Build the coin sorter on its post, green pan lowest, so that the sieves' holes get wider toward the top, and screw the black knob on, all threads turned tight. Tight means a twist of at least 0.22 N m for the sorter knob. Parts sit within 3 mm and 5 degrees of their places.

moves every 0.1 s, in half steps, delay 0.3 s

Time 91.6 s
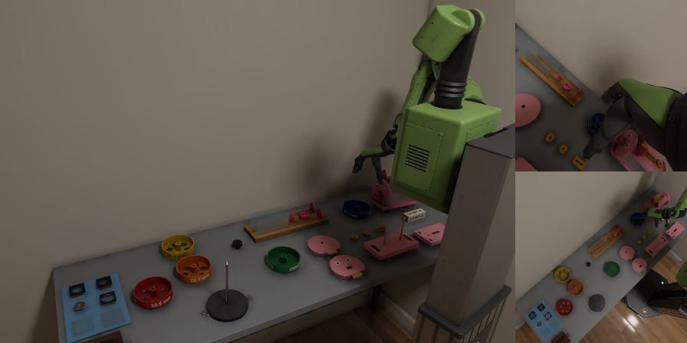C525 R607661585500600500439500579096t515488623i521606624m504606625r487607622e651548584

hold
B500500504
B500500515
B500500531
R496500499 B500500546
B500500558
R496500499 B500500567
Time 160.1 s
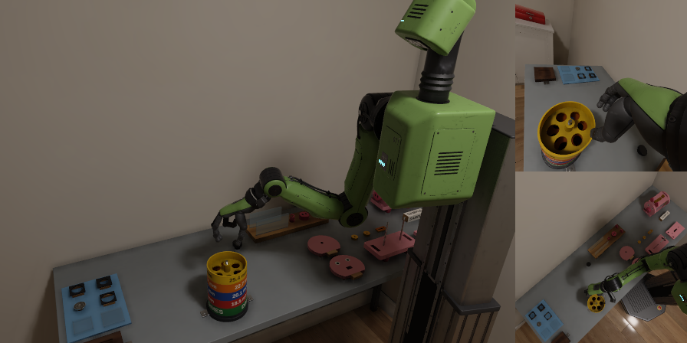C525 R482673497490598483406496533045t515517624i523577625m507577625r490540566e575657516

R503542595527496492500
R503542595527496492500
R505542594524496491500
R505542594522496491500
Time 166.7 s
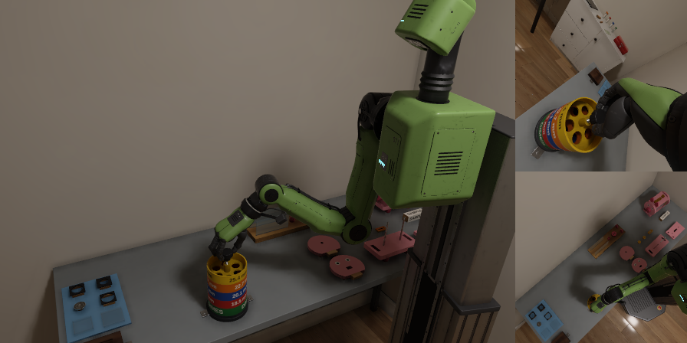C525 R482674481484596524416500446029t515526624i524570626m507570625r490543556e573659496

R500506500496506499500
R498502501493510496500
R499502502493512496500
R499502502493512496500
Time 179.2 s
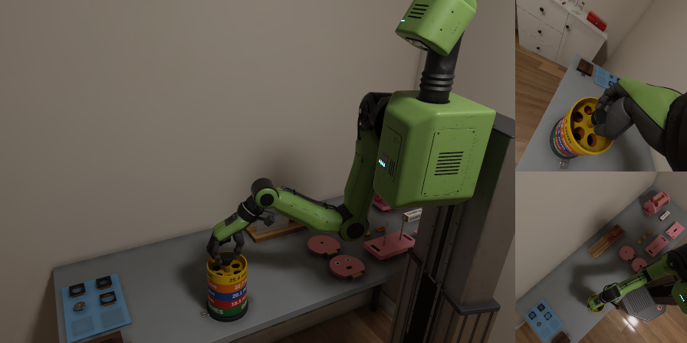C525 R482678481500600500401500485027t511527624i525568625m507569623r490543556e571658500

R499500511461548509500
R501502510462544513500t513531488i497487496
R500502508465538515500
R500502508470528513500
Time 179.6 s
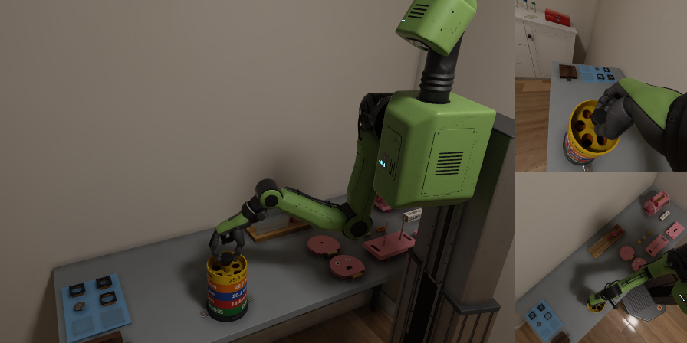C525 R482678481494597475402499521027t510527624i524568625m506569624r490543555e576659504

R500502506480520510500t515530488
R497502505487512506500
Rt515531488i497485495
hold
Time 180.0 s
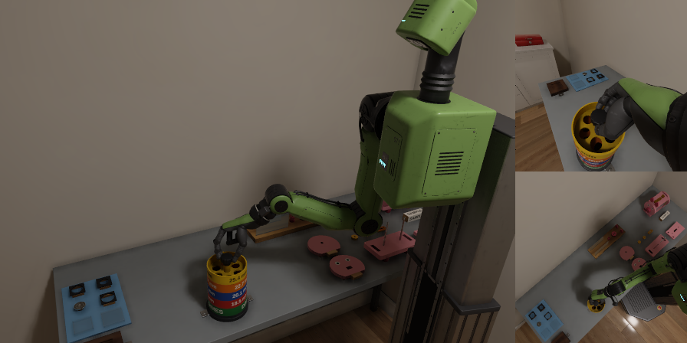C525 R482678482477587457411499545027t510527623i524569625m506569624r490543555e584659507

hold
Rt508516496i499492498m500494499
Rt499500500i501500500m500500501
Rt499499500i500502500m500502500
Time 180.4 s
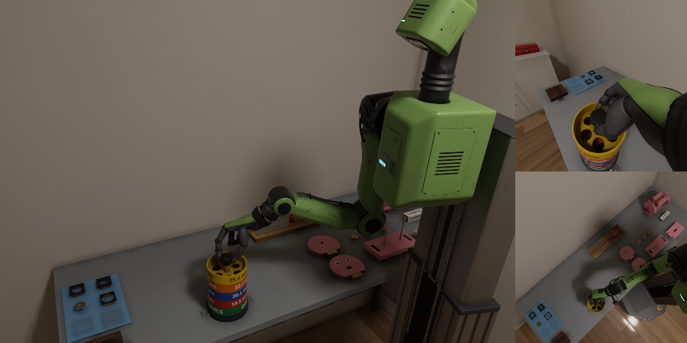C525 R482678482473584453413500549027t512527624i524569625m506569623r490543555e586659508

R497500503498502501500t500498500i500503500m500503500
Rt501498499i500504500m500504500
Ri500502500m500502500
Rm500499500
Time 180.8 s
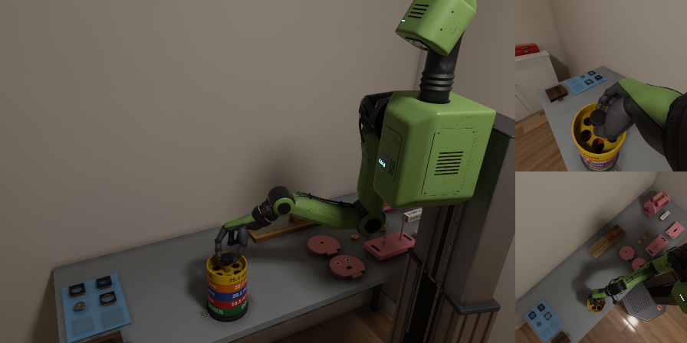C525 R482678482473584453413500550031t511524624i524570625m506570624r490543555e586659508

Ri500499500m500497500
hold
Rm500499500
hold
hold
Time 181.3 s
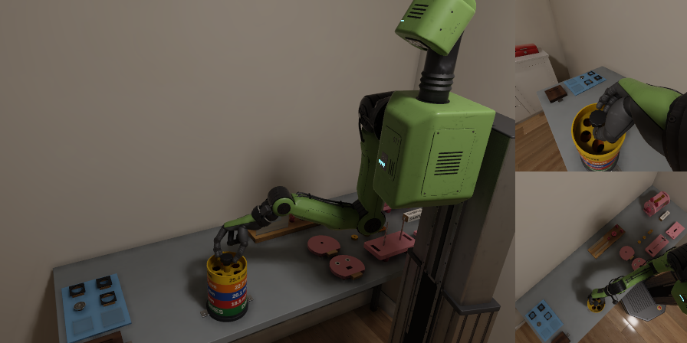C525 R482678482472584453413500550036t512521623i524573625m506571624r490543555e586659509

Rt500501500
R499500498
R501500498
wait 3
R497498497513490494500
R496496495525478486500
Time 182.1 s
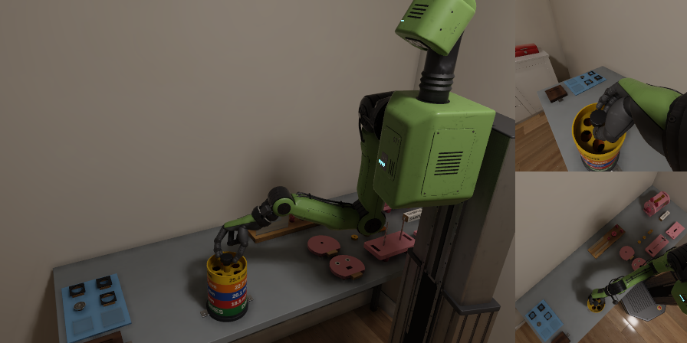C525 R482678482473584453413500550034t512522623i524572625m506570624r490543555e586659508

R494496493535466484500
R494498493539458484500
R495498491540452488500
R498496492540448493500
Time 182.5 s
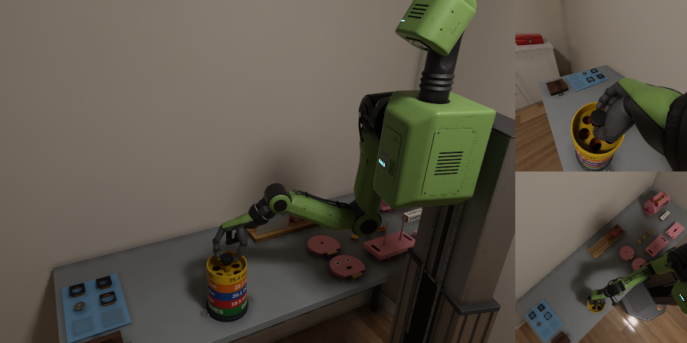C525 R482678482485592464407499537034t512522623i524572625m506570624r490543555e580659506

R498498492539446497500
R498498492537446499500
R500500492534450502500t500498500r500499501
R502500493530454504500
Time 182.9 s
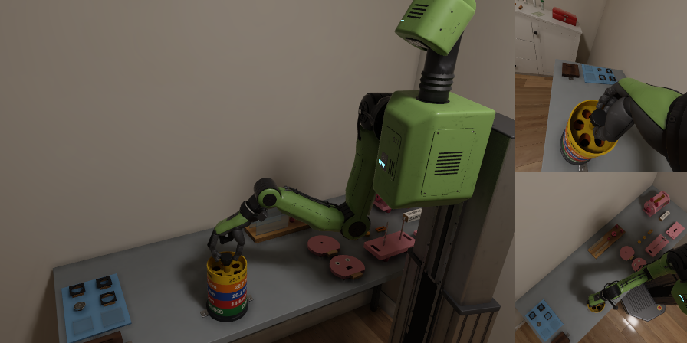C525 R481677481498599486400499506034t512522623i524572625m506570624r490543555e573659502

R503500495524464505500
R503500497516474506500t503503501i500496500m501499501r500498510
R501500498509486503500i500495500m501498501
Rm501497501
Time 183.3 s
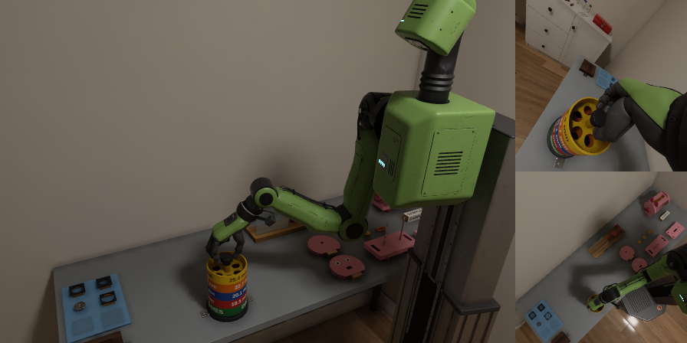C525 R481677481496599511405500468036t511521623i524572625m506570624r490542556e571658498

Rt501504500m500501500
R502500499500500500500t502511498i499495499m500496499r500500499
Rt503523493i498490497m499491496r500500497
R500500500498502501500t504532489i498484495m499485494
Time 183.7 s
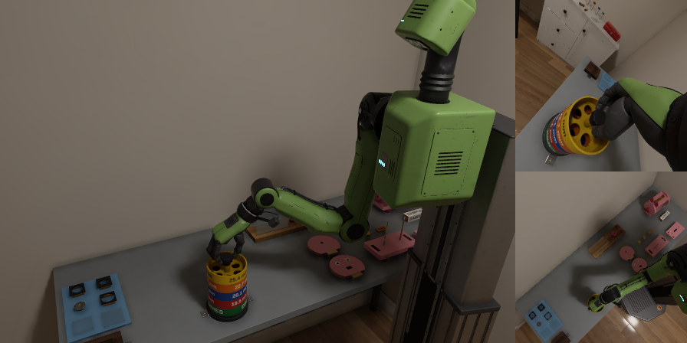C525 R481677481494599515407500462031t514522624i524569625m507569625r490540566e571658498

R498500501491514497500t504530489i498484495r500500497
R497500503482528495500t504530489i498483495m500485495r500500497
R497500505473542493500i497484495
R498500507469550494500r500500497
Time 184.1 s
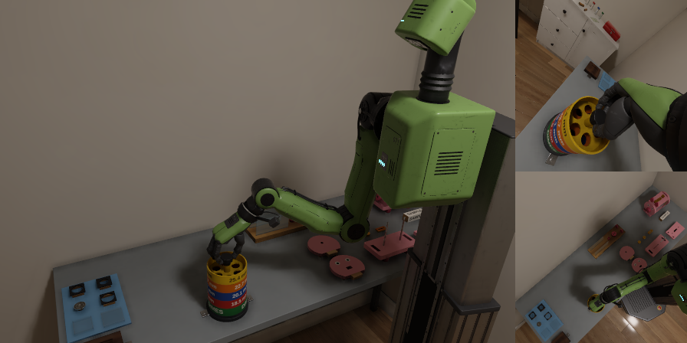C525 R482677481494599514407500464027t513526624i524568625m506568624r490540563e571658498

R498500509466552498500t509530489r500501497
R501500510465552500500
R501502512464552504500t514531489m498484494r500501498
R503504512462550507500
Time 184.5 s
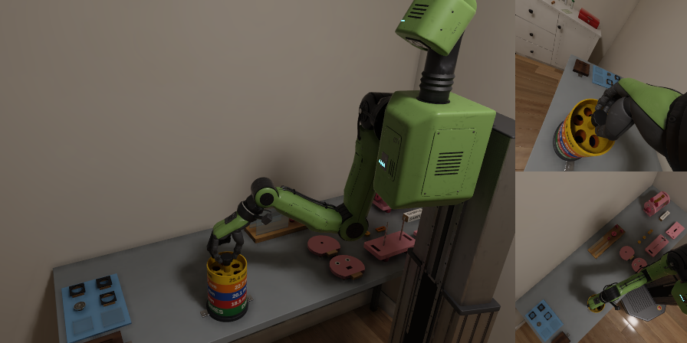C525 R481677480500600495400500493026t507526623i524566625m507568624r490541560e571658500

R505504511462548511500t517530490r500501498
R505506509462542513500
R505506509467534514500
R504506507474524512500t517530489i497484495r500501499
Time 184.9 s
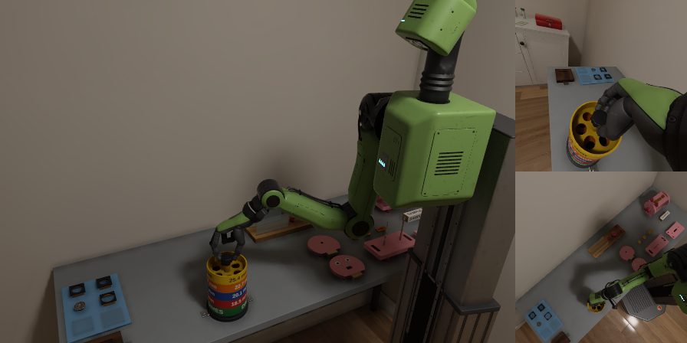C525 R482677481488594467405499532025t507527623i525566625m506569625r490542557e578659505

R502506506483514507500
R501504504491508505500
Rt518530489i496483494
hold
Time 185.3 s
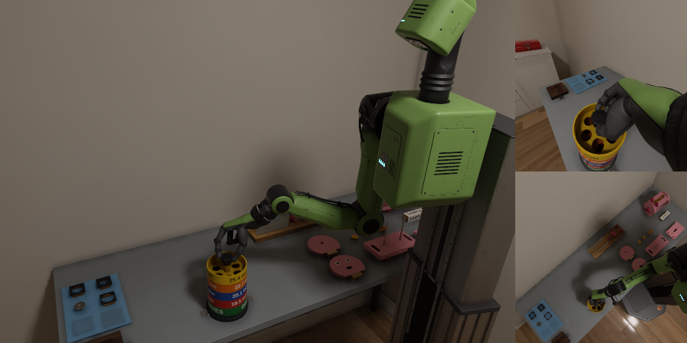C525 R482677481475585454412500548026t508527623i525567626m506569624r490543556e585659507

hold
Rt510515496i498491497m500491497
Rt499500500i501500500m500500501
R499504502t499499500i501501500m500501500
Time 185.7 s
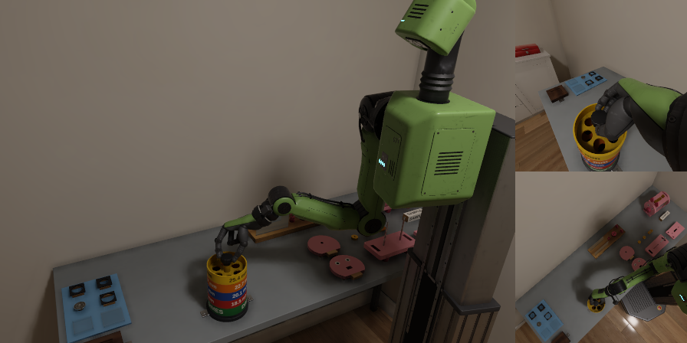C525 R482677482473584453413499549026t509527623i524568626m506569624r490543555e586659508

Rt500498500i500502500m500503500
Rt500497500i500504500m500504500
Rt502495500i499506499m500505500r500499503
Rt505495501i499504500r500499505
Rt506498501i499501500m500499500r500499505
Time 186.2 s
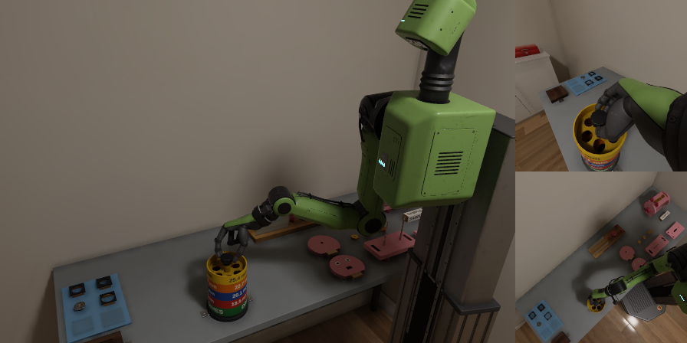C525 R482677482472584453413499550031t508525623i525569626m506571625r490543555e586659508

Rr500499505
Rr500499505
Rt502501500r500499504
Rt501500500r500499503
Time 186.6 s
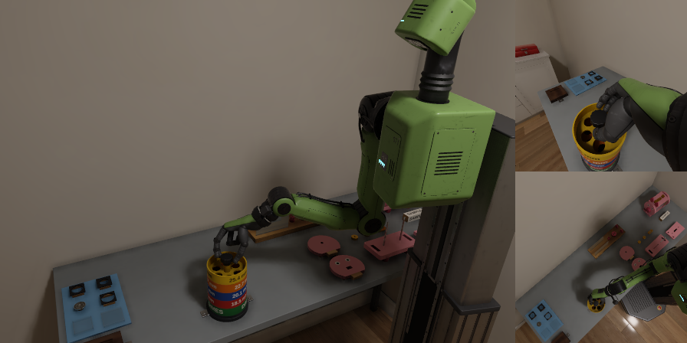C525 R482678482472584453413500550040t512520624i524574626m506575625r490542560e586659508

Rr500499502
R502486499t500491500i500508499m501509500
R504464501t500490500i500509499m501510500
R513442502500502500500
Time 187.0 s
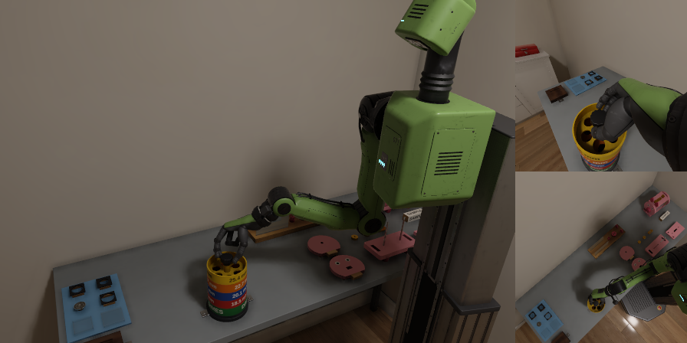C525 R482678482472584453413500550038t515521624i524573626m506573625r490541565e586659508

R531432506i500504500
R540434507500502500500
R537444506
R526464503
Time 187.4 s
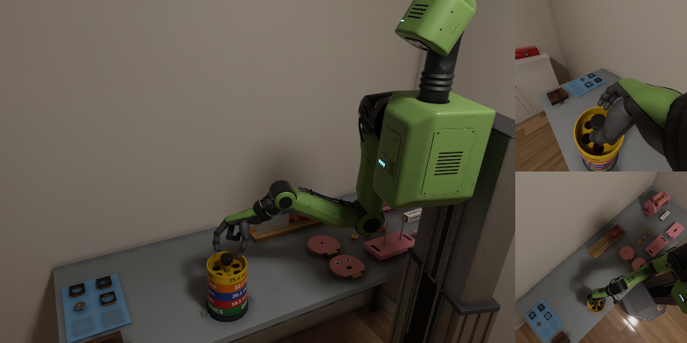C525 R483671482472584453414500550055t515512624i524582625m507582625r490540566e585659509

R510486499499500498500
hold
hold
hold
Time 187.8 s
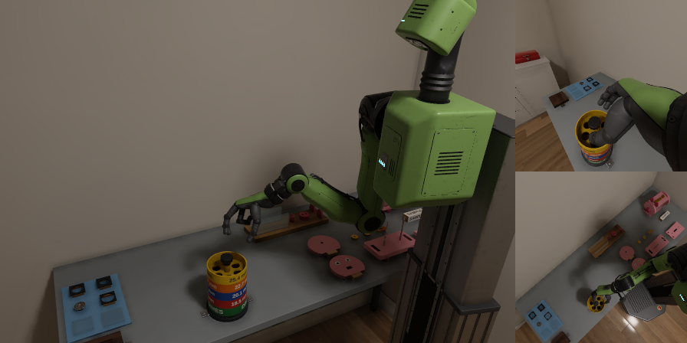C525 R490659484471584453414499551057t515511624i524583625m507583625r490540566e586659511

hold
R500498500
hold
hold
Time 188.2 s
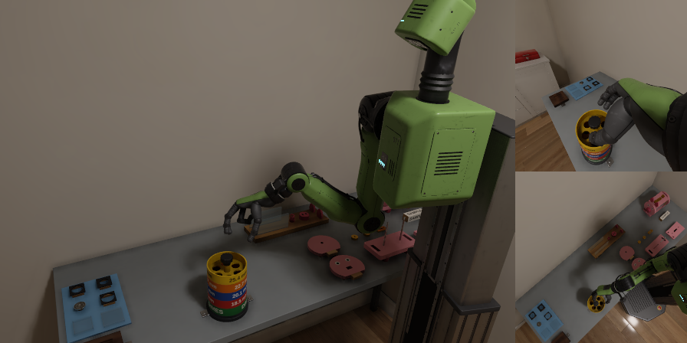C525 R490659483472584453414500552057t515511624i524583625m507583625r490540566e586659510

hold
hold
hold
hold
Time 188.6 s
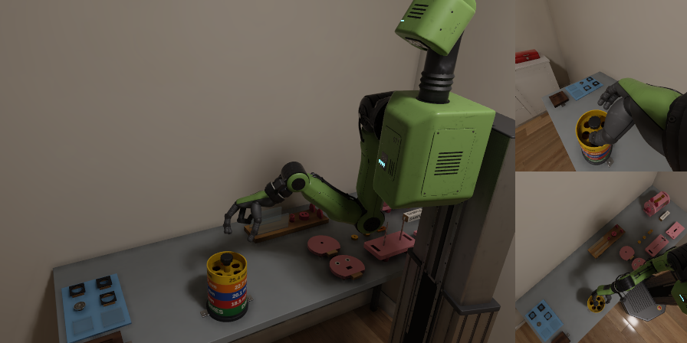C525 R490659483472584453414500552057t515511624i524583625m507583625r490540566e586659510

hold
hold
hold
hold
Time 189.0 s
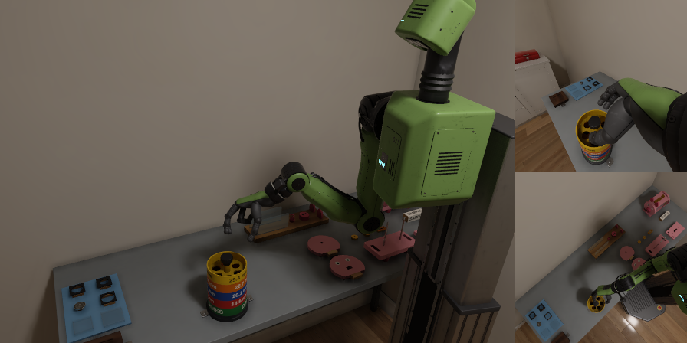C525 R490659483472584453414500552057t515511624i524583625m507583625r490540566e586659510

done
